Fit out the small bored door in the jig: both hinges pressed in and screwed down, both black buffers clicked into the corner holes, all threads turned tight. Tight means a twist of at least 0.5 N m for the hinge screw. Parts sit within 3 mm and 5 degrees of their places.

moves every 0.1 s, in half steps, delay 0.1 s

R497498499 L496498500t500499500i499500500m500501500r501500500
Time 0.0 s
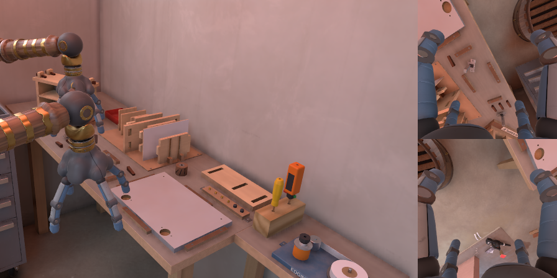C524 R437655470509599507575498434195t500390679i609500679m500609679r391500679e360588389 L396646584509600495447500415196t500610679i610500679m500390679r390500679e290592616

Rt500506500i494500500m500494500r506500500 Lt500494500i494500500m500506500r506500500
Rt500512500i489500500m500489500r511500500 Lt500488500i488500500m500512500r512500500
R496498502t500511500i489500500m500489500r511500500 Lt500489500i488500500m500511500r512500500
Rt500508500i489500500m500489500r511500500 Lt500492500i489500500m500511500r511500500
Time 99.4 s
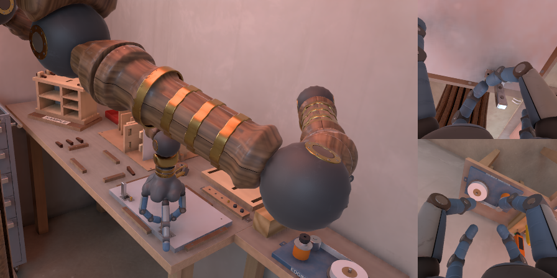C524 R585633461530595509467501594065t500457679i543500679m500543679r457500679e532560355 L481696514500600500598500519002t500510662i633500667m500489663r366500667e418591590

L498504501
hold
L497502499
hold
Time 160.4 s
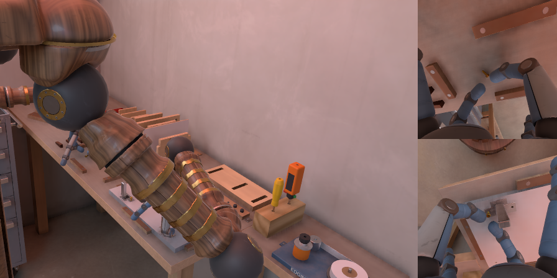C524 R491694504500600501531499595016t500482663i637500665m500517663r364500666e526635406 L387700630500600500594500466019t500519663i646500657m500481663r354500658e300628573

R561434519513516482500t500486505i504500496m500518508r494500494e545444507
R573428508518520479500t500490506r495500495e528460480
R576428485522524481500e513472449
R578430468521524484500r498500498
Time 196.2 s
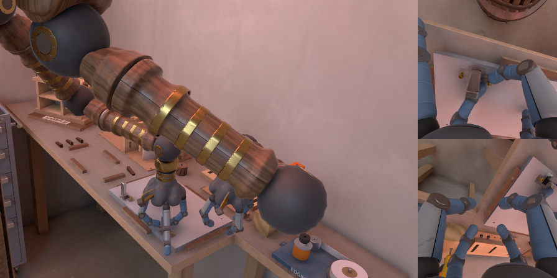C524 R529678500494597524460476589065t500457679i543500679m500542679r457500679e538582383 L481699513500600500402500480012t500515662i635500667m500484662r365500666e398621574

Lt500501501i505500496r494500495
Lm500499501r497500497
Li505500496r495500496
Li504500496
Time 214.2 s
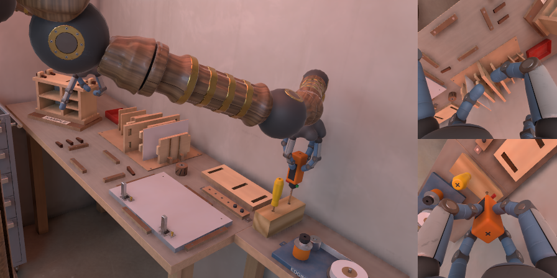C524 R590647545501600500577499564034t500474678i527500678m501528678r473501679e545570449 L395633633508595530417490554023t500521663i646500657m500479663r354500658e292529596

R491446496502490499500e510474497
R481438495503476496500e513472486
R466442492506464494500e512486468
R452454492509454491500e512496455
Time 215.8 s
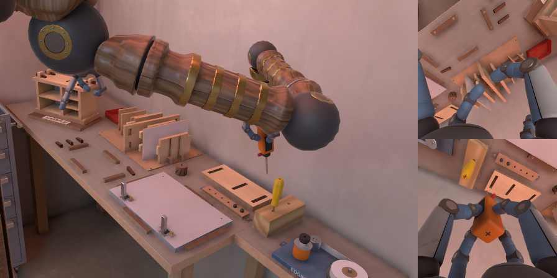C524 R558622543522594526464483592034t500474677i527500678m501528678r473501678e552562420 L395633633508595530417490554023t500521663i646500657m500479663r354500658e292529596

R458494494490450485500e506474506
R458494494488450486500e506472511
R458496494488452486500e507466512
R456496495488450486500i446501451
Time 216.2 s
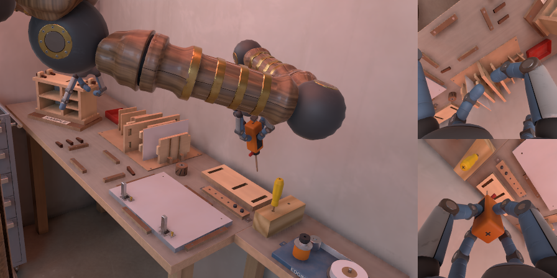C524 R548622543523593528430496571034t500474677i527500678m501528678r473501678e553556420 L395633633508595530417490554023t500521663i646500657m500479663r354500658e292529596

R456496495488450486500
R456496495488450486500
R457496492488450486500
R457498492488452486500
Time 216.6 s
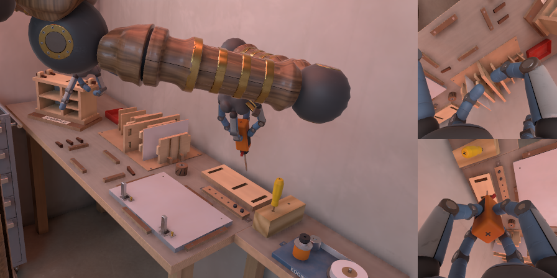C524 R537622542523593528407513534034t500474677i527501678m500528678r473501679e554549423 L395633633508595530417490554023t500521663i646500657m500479663r354500658e293529596

R456498495487450489500
R456498495484450491500e501460531
R459498495481452495500
R457500496479450495500
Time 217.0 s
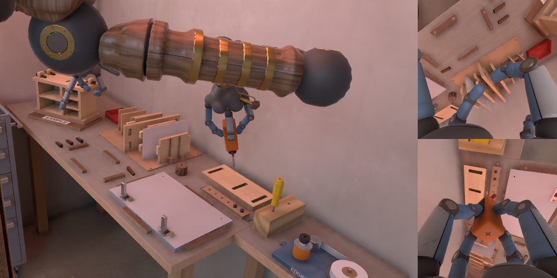C524 R528622541521594526403523494034t500474677i527501678m500528678r473501679e554542428 L395633633508595530417490554023t500521663i646500657m500479663r354500658e293529596

R456500495480450497500
R453500494481450499500
R453500494480450502500
R454502496481452503500e493482541
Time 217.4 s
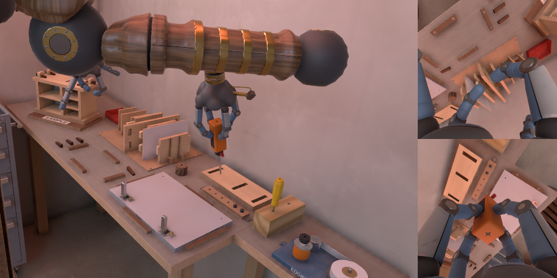C524 R519623541516597519412522459034t500474677i527501678m500528678r473501679e554536436 L395633633508595530417490554023t500521663i646500657m500479663r354500658e293529596

R452504497482452505500
R450506496482450505500
R447508495483452507500
R450508496486456508500
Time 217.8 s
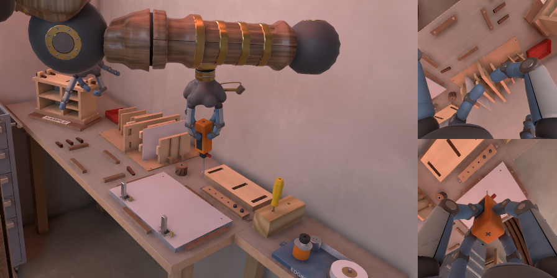C524 R506625540507599507437510423034t500474677i527501678m500528678r473501679e552533446 L395633633508595530417490554023t500521663i646500657m500479663r354500658e293529596

R456508495489462506500e491506537
R464508493493470504500e491502530
R479504495497484504500
hold
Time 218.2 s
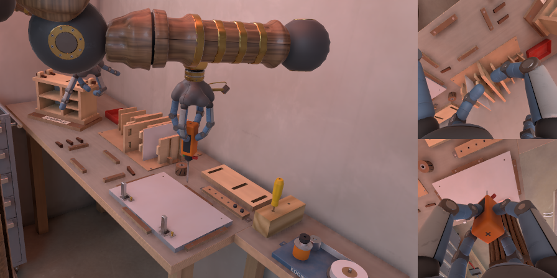C524 R496627540502600500463500407034t500474677i527501678m500528678r473501679e550534453 L395633633508595530417490554023t500521663i646500657m500479663r354500658e293529596

hold
R502496495
R500496496500500500500
R492500498500494500500t501540470i446501452m499442448r558499447
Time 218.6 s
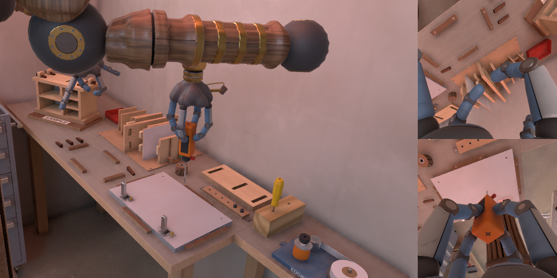C524 R496628539500600499464500407034t500474677i527501678m500528678r473501679e550535453 L395633633508595530417490554023t500521663i646500657m500479663r354500658e293529596

R486504496500490500500
R491504496
hold
R500496496
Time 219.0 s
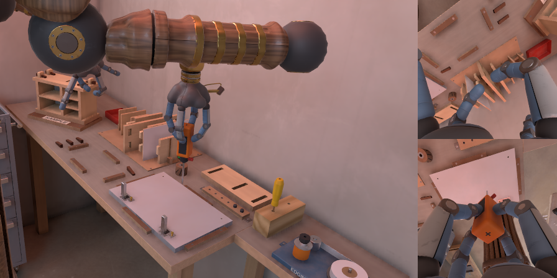C524 R494629539500600499469499405034t500474677i527501678m500528678r473501678e549536454 L395633633508595530417490554023t500521663i646500657m500479663r354500658e293529596

hold
hold
hold
L510492485497498495500t500495500m500505500
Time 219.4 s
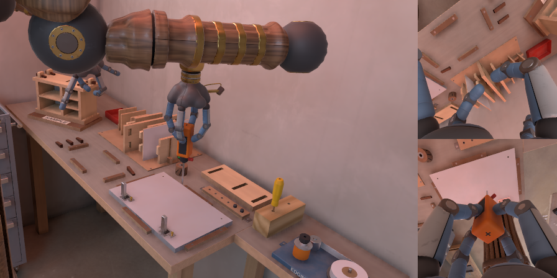C524 R494629539500600499469499405034t500474677i527501678m500528678r473501678e549536454 L395633633508595530417490554023t500521663i646500657m500479663r354500658e293529596

L522486470494496489500
L539484451490492482500t500495500m500505500
L556486435486488474500t500495500m500505500
L567492422479484466500t500495500m500505500
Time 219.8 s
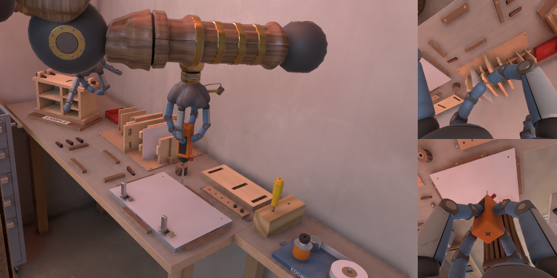C524 R494629539500600499469499405034t500474677i527501678m500528678r473501678e549536454 L402631625517595525414502550013t500516663i646500657m500484663r354500658e291532595

L573498416474482462500t500495500m500505500e486578483
L573502416471480459500t500495500m500505499e484590475
L573504416467480457500t500495500m500505499e480602463
L569506418464482456500t500496500m500505500
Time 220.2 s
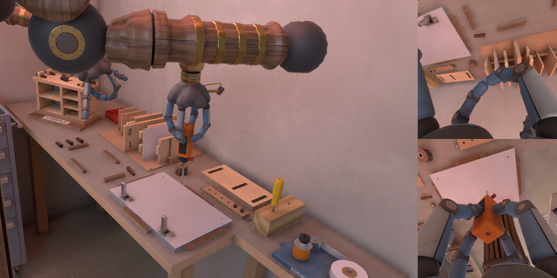C524 R494629539500600499469499405034t500474677i527501678m500528678r473501678e549536454 L419630607541591510413536533000t500509663i646500657m500490663r354500658e287548591

L566508420462482457500t500499499i498500502m500503498r501500501
L565510423462484459500t500498498i494500505m500504497r503500503e493586458
L566512425460486460500i494500505r505500504e502542483
L566514425458486461500i495500504e509512504
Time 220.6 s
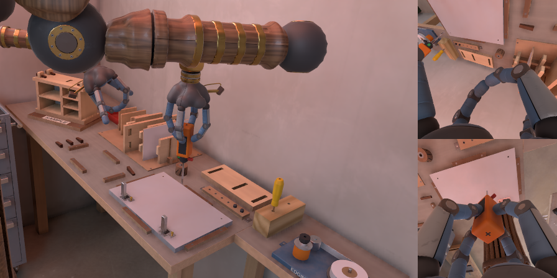C524 R494628539500600499469499405034t500474677i527501678m500528678r473501678e549536454 L435632590567574493426567507000t500508663i643500661m500492663r356500660e284570581

L563516424456488462500i494500505r504500503e518500520
L565520423455490463500t500498499i494500504r505500504e529510527
L565522423456492465500r506500504e541532525
L556522432463494470500i497500502e537566498
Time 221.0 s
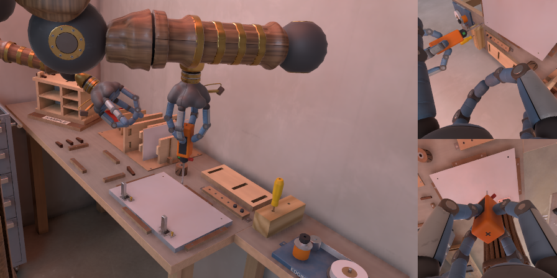C524 R494629539500600499469499405034t500474677i527501678m500528678r473501678e549536454 L450635573585548479448582475000t500508663i635500666m500492663r362500664e288573583

L550522441469494476500r503500502e528604459
L548522442471496480500m500503498e525628429
L549524439471500480500e533632415
L552526437471500480500m500502498e545622411
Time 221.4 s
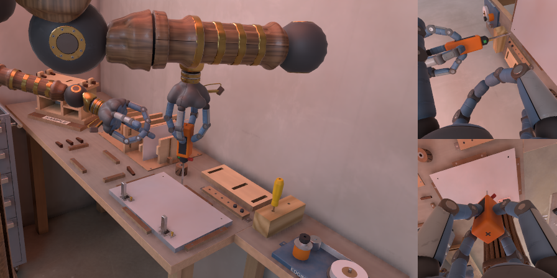C524 R494629539500600499469499405034t500474677i527501678m500528678r473501678e549536454 L462639560593526473464580452000t500508663i634500667m500492663r366500667e294593575

Rt501540470i446501453m499442447r558499446 L552530441473500480500t500499498e551602422
L546532447478500485500e550578442
L533530461483502489500t500499499e541552463
L520526475489502492500e530530484
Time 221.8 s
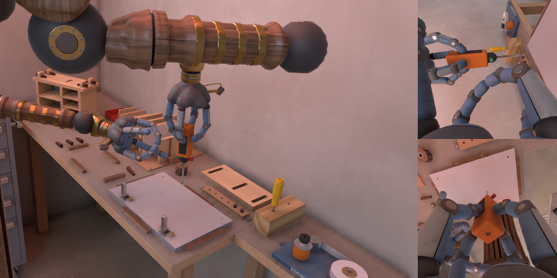C524 R494629539500600499469499405034t500474677i527501678m500528678r473501678e549536454 L473645548595507470475574437000t500508662i634500667m500491662r366500667e304616557

L508518486e519514497
Rt501540470 L501506493498500501500e506504503
Rt501540470 Le504500507
Rt501540470
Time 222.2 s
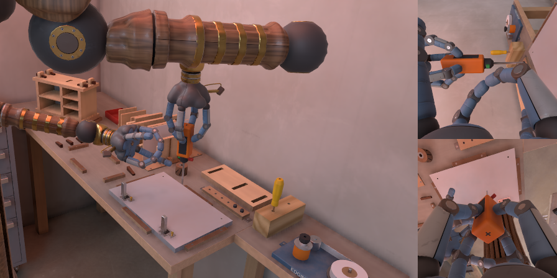C524 R494629539500600499469499405034t500474677i527501678m500528678r473501678e549536454 L475648545595503469476571434000t500508662i634500667m500491662r366500667e308621554

Rt501540470
Rt501540470 L509500495
Rt501540470 L524500489502500499500
Rt501540470 L535500485
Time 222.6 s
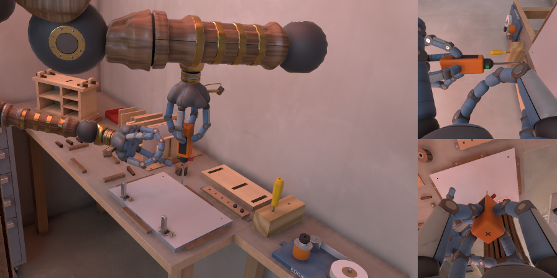C524 R494629539500600499469499405034t500474677i527501678m500528678r473501678e549536454 L476648545595504469476572434000t500508662i634500667m500491662r366500667e308621555

Rt501540470 L535500485
Rt501540470 L528500489e528506519
Rt501540470 L522498490
Rt501540470 L516498491
